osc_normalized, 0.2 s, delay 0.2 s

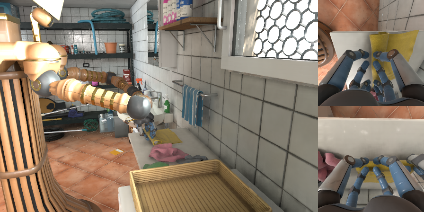R 622 -47 48, 25 -1 -97, 72 67 18, 24, tips 0 -22 179, 22 0 179, 0 22 179, -23 0 179. L 624 87 48, 25 0 -97, 72 67 19, 24, tips 0 22 179, 22 0 179, 0 -22 179, -22 0 178. Base. Camera 264 -1393 611, 29 92 -25, 95 -31 -1

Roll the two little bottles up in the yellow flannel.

[0.051, -0.001, -0.004, 0.000, 0.000, 0.000, 0.74, 0.000, 0.000, 0.000, 0.000, 0.000, 0.000, 0.000, 0.000, 0.000, 0.000, 0.000, 0.000, 0.044, -0.001, -0.004, 0.000, 0.000, 0.000, 0.75, 0.000, 0.000, 0.000, 0.000, 0.000, 0.000, 0.000, 0.000, 0.000, 0.000, 0.000, 0.000, 0.000, 0.000, 0.000]
